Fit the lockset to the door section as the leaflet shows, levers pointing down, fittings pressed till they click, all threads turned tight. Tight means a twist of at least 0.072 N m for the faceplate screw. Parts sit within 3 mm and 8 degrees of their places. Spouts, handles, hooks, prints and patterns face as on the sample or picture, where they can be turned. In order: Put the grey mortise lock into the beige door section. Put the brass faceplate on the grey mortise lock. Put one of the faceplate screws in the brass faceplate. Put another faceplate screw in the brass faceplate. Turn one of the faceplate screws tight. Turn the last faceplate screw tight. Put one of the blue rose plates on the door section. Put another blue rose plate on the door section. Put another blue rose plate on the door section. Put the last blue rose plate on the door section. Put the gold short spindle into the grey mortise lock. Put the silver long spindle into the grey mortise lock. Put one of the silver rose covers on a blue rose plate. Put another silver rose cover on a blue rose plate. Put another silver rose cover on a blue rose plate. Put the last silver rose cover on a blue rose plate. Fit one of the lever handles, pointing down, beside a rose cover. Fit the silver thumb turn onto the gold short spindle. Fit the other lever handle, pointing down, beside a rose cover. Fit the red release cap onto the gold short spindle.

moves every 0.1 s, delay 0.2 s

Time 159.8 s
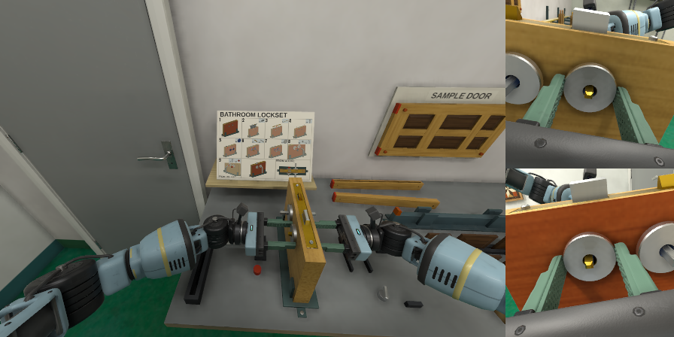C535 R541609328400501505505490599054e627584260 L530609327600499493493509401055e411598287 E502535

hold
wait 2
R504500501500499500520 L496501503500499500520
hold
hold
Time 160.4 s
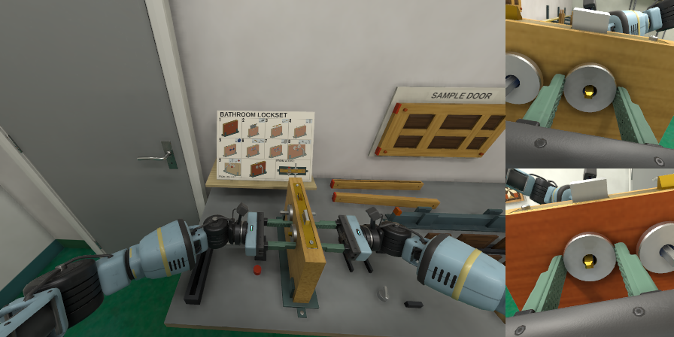C535 R541609328400500505505490599054e627585260 L530609326600500493493509401055e411598287 E502535

hold
R505500500497500498469 L496500500500500500469
R512501501493501496500 L489500500
R515498503487501492500 L484500497500500501500
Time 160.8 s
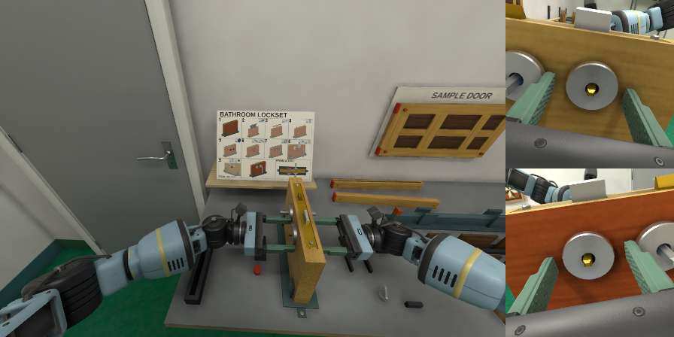C535 R542609328400500504504490599074e627584260 L529609327600499494494509401074e410598287 E502535

R511493506478502487500 L482502493
R507485512473505484500 L480504488500501502500
R505479516472508483500 L476508483500502504500
R503473520473511482500 L474509478500502505500
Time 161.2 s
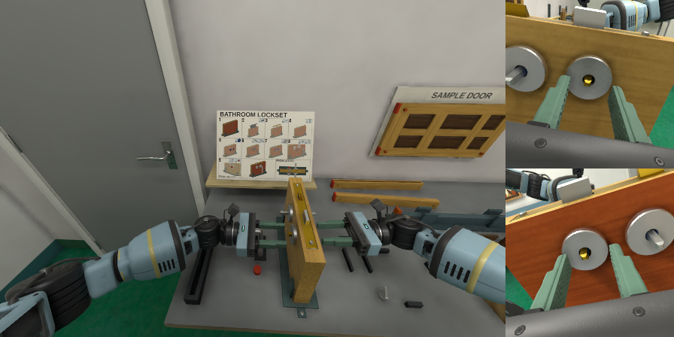C535 R547607330401513505506510599043e630577260 L523610326600500494494510401043e405597285 E502535

R500469524473514482500 L472510475500502506500
R496468525475517483500e494457519 L472511474500502506500
R492469526477520484500 L472511475500502507500
R489471526478523484500 L472512474500503508500
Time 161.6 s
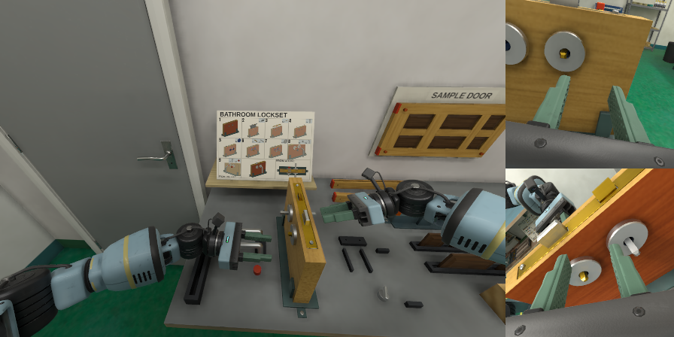C535 R549597338409541508528544585043e632562265 L512613317599508492491509401043e393594280 E502535

R486475526480525485500 L472512474500503509500e474480490
R484479524482527487500 L473512475500503509500e476479492
R481483522483529489500 L474512477500504510500
R478489520485530490500 L477511480500504510500
